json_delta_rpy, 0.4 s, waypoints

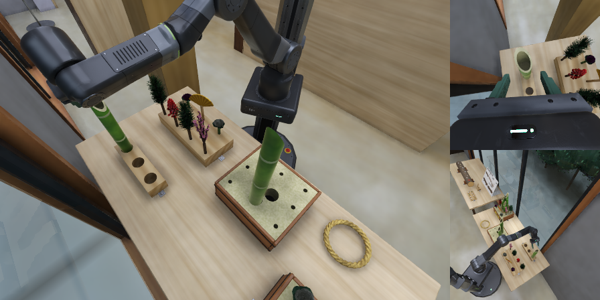R 575 -471 352, -33 -47 -82, -83 56 0, 66. Camera 880 38 736, -55 -19 -82, -33 95 0

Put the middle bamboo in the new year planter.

{"arm": {"position": {"x": -29.2, "y": -41.8, "z": -72.8}}}
